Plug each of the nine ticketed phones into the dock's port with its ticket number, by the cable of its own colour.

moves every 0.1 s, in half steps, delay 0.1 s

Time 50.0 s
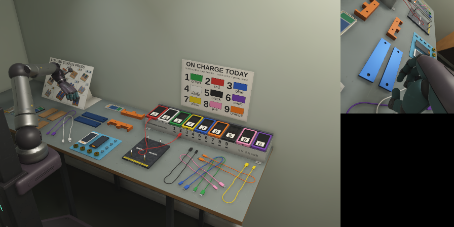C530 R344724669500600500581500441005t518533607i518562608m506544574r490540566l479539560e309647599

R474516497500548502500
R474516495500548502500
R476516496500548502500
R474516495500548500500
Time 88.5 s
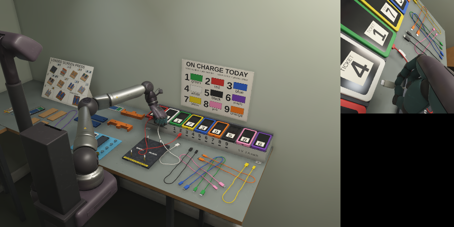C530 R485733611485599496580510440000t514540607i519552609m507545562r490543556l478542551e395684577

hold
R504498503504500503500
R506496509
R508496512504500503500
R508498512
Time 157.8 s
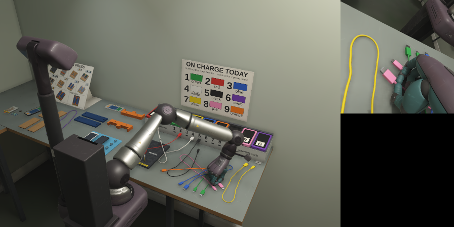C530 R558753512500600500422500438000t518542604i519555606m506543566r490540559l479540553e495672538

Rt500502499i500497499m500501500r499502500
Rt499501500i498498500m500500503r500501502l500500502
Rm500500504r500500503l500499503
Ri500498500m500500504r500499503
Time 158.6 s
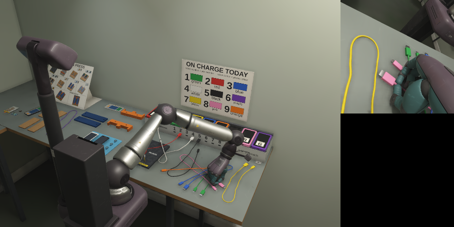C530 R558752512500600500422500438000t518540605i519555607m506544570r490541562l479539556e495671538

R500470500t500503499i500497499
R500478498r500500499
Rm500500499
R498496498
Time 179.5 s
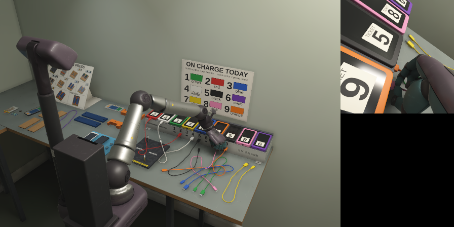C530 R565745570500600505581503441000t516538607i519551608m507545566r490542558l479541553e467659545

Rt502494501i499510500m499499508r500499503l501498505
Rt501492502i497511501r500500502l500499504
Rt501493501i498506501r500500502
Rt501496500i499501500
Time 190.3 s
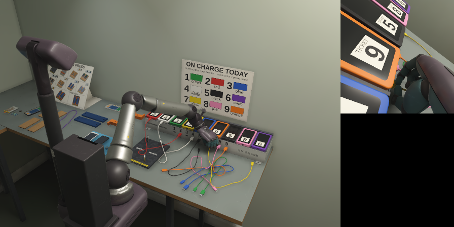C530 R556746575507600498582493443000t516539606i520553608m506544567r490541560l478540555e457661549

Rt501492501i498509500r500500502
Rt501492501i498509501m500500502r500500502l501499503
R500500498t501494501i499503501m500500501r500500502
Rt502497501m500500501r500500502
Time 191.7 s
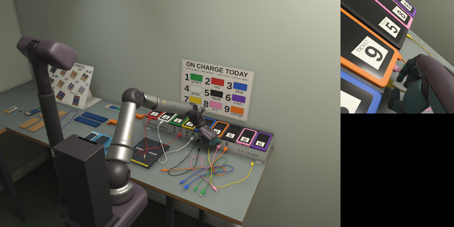C530 R555742575501600500588499453006t518532607i518562608m506543574r490540566l479539559e458656546

R429488479500458502500
R432508482500468500500
R442520483500482500500
R463520489
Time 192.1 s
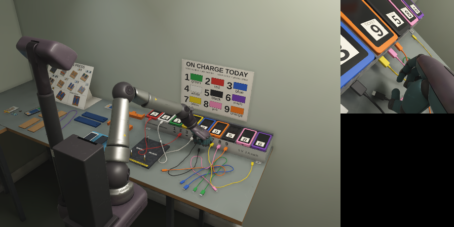C530 R543741572500600500596500473006t518532607i518562608m506543574r490540566l479539559e450645538

hold
hold
hold
hold
R501516496500494500500
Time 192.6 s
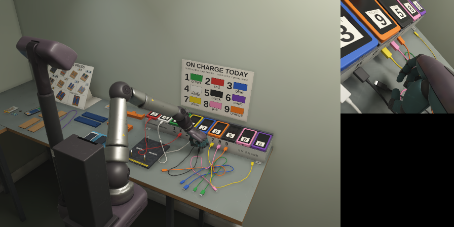C530 R540743571501600500597499475006t518532607i518562608m506543574r490540566l479539559e446645538

R501534496500490500500
R503544494
R503542496
R501532496
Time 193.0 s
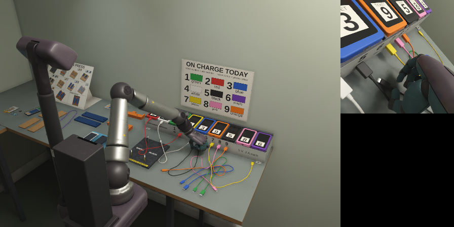C530 R540748571501600500598499479006t518532607i518562608m506543574r490540566l479539559e447646539

R500524498
R500514498
R500506498
hold
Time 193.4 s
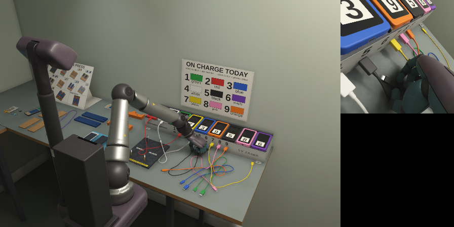C530 R540752571501600500598499479006t518532607i518562608m506543574r490540566l479539559e448648541

Rt500504500i501495500
hold
Ri501495500
Rt500502500i500495501
Rt500502500
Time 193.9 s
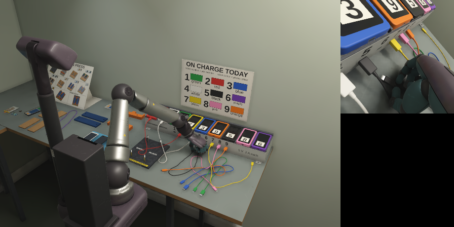C530 R540752571501600500598499479000t518535607i519557608m506543574r490540566l479539559e448649541

Rt500502500i500495500
Rt500503499i501495499
Rt500499499i500499499
Rt500504498i501496498m500500499r500500499l500500499
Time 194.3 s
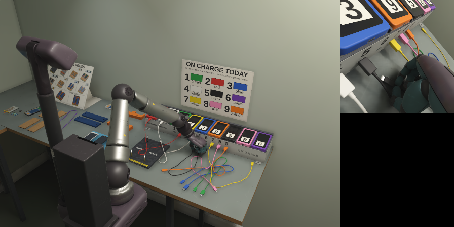C530 R540752571501600500598499479000t518537607i519553608m506543574r490540566l479539559e448648541

Rm500500498r500501498
Rl500500498
Rm500500498
Ri500496498r500500499
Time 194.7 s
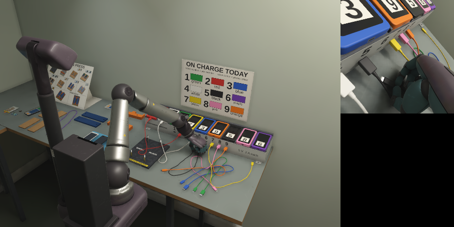C530 R540752571501600500598499479000t517537606i519552607m506543571r490541564l479539557e448649541

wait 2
R501484496
R503464496
R507430495
R513408494500502502500
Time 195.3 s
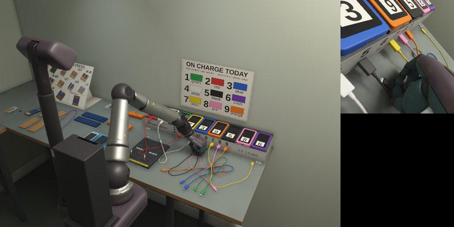C530 R540750571501600500598499479000t517537607i519552608m507543571r490541563l479539557e448647540

R530398489500506502500
R550402485497514504500
R569428480495526503500
R579456478493536507500
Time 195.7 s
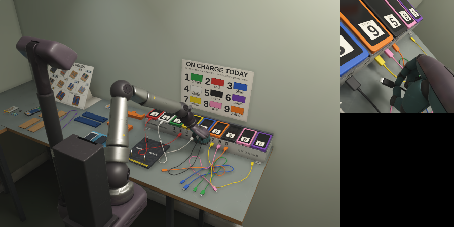C530 R546732569499600499597500474000t517537607i519552608m507543571r490541563l479539557e451641534

R590482474491542506500
R596494473488544508500
R590502474491542506500
R578508475491538506500
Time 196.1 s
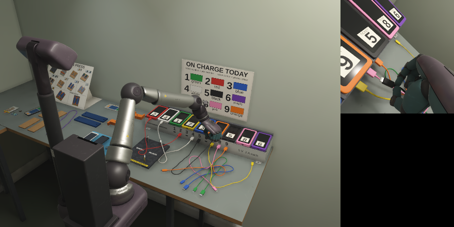C530 R561729565495600494587502451000t517537607i519552608m507543571r490541563l479539557e465650540

R563520479495528503500
R550530483
R532528490500506500500
hold
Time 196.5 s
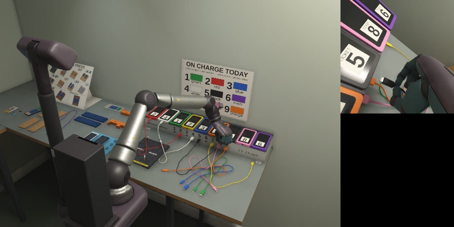C530 R570732562491599492579502439000t517537607i519552608m507543571r490541563l479539557e474657542

hold
hold
hold
hold
R502498502503498494500
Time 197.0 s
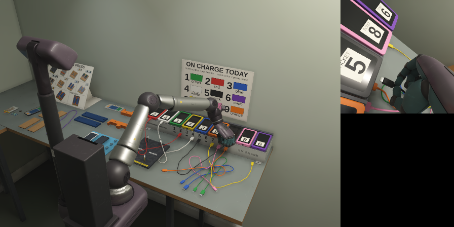C530 R572734561491599492579502438000t517537607i519552608m507543571r490541563l479539557e476659542

R503498507506496491500
R504496511506496491500
R506496513503496494500
R506498513
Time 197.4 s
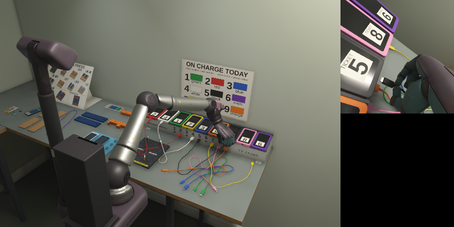C530 R573734563496600495580500440000t517537607i519552608m507543571r490541563l479539557e474659543

R506500511
hold
R501498504
hold
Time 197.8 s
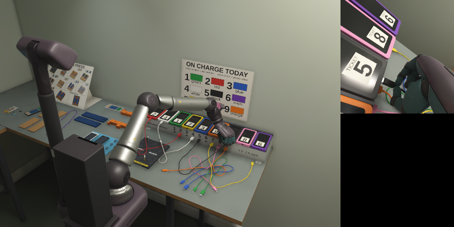C530 R574734564496600494580500440000t517537607i519552608m507543571r490541563l479539557e475660543

hold
R501500506
R502500511
R503500515
R505500517t502505497i501495497m500500499r500500499l500501499
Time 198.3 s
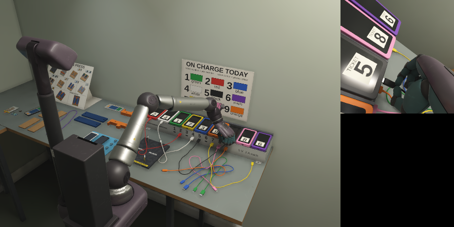C530 R574734565496600494580500440000t516538606i519552608m507543571r490541563l479539557e475660543

hold
R503500515t503505497i502493496
R502500511
R503500507t502507496i501491495m500500499r500501499l501500499
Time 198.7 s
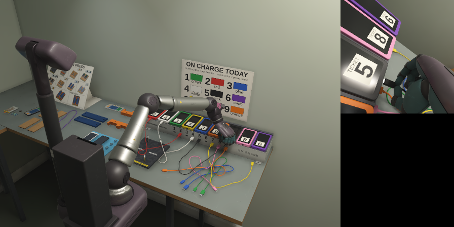C530 R574734565496600494580500440000t516538606i520553609m507543570r490541563l478540556e476661543

hold
R503500507t502508496i501490494r500500499
hold
Rt503509495i502489493m500501499r500500499
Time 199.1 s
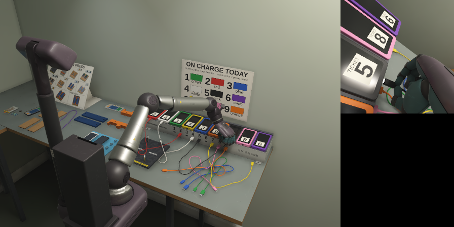C530 R575734565496600494580500440000t516538606i519553608m507543569r490541562l479540556e476660543

Rt503510495l500500499
Rt503511494i502488492m500500499
R499498504
R494498497t503512493i502487491m500500499r500501499
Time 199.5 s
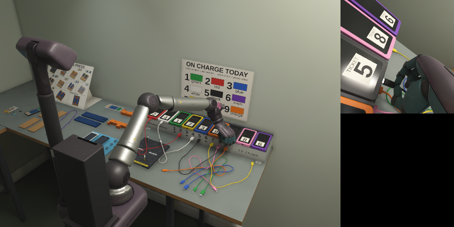C530 R575734564496600494580500440000t516538606i520552608m507544568r490541561l479540555e476660543

R492500488
R489500480t503513492i502486491m500500499l500501499
R490500478t503514492i503486490m500500499r499500499
R493498484t503513492i503487491m500500498r499500498l500501498
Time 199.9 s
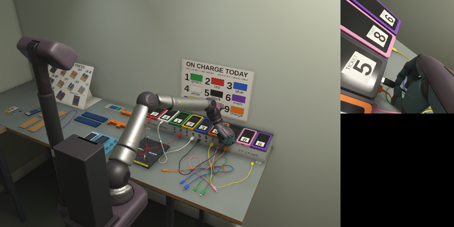C530 R573734563496600495580500441000t516538606i520552608m507544567r490542560l478540554e474658543

Rt503511494i502489493m500500497r500501497
Rl500501498
Rm500501498r500501498
Rm500501498
